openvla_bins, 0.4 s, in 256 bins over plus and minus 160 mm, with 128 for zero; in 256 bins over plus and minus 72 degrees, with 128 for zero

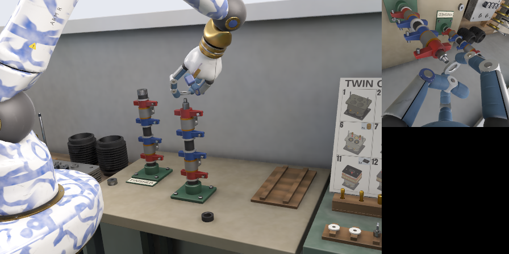R -6 -82 1001, -34 62 70, -54 -74 40, 38, tips 0 28 102, 23 14 147, -23 13 147. Base. Camera 1268, -9 -96 -28

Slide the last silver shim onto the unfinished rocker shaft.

128 131 128 128 128 128 42 128 128 128 128 128 128 128 128 128 128 128 128
